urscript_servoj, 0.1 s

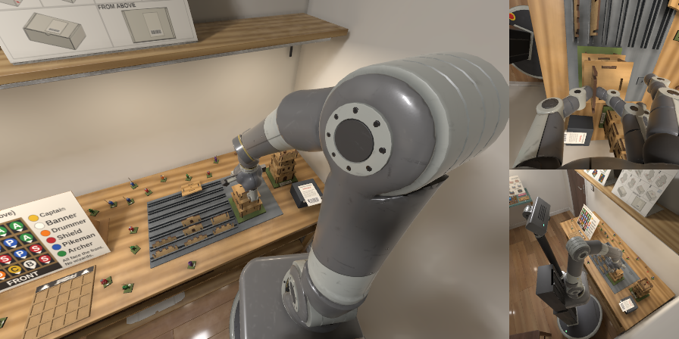R joints -2 6 19 132 -15 43 -7, 431 141 1007, 9 3 -100, 94 33 9, 1, tips 0 -13 175, 30 95 176, 0 11 178, -30 94 176. Torso joints 781. Base. Camera 17 150 1645, 64 -5 -77, -8 -100 0
servoj([-0.0373, 0.1069, 0.3386, 2.3055, -0.2573, 0.7466, -0.1140])
rq_move(254)
set_thumb([0.000, -0.013, 0.175])
set_index([0.030, 0.095, 0.176])
set_middle([0.000, 0.011, 0.178])
set_ring([-0.030, 0.094, 0.176])
set_torso([0.781])
set_base([0.000, 0.000, 0.0000])

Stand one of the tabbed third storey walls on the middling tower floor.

servoj([-0.0377, 0.1090, 0.3382, 2.3054, -0.2579, 0.7448, -0.1125])
rq_move(246)
set_thumb([0.000, -0.016, 0.175])
set_middle([0.000, 0.014, 0.178])
set_base([0.000, 0.000, 0.0001])
